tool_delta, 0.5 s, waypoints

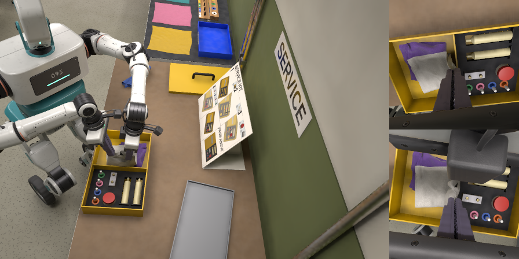R -192 993 675, 22 97 1, 2 0 -100, 2. L -124 1013 675, -13 99 -1, 3 0 -100, 3. Base. Camera 1131, 10 77 63, 99 -13 0

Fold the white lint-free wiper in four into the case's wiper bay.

R494477505487500500498 L494473501488500500498
